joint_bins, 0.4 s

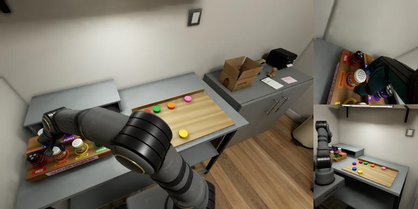R joints -52 23 -10 93 23 29 -28, 420 389 966, 0 0 -100, 57 82 0, 31, tips 13 9 105, 13 69 105, 6 36 62. Torso joints 510. Base. Camera 15 129 1485, 65 -27 -71, -38 -93 0

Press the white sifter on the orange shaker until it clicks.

132 130 133 137 134 117 120 99 128 128 128 128 128 128 128 128 128 128 128 128 128
